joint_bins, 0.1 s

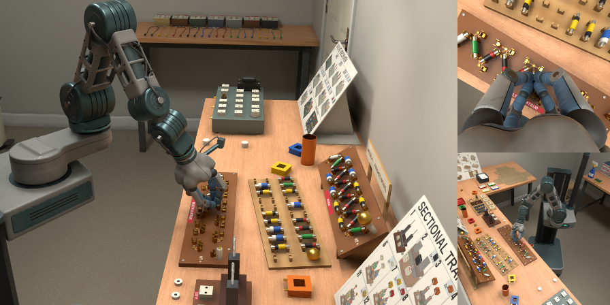R joints 3 91 23 131 -26 15 74, 349 -345 51, 42 -17 -89, -85 -41 -32, 6, tips 0 -12 158, 12 0 158, 0 13 158, -13 0 158. Torso joints 579. Base. Camera -587 -1161 794, 70 57 -44, 64 -77 1

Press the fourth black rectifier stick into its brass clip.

128 128 131 128 128 126 127 6 128 128 128 128 128 128 128 128 128 128 128 128 128 128 128 128
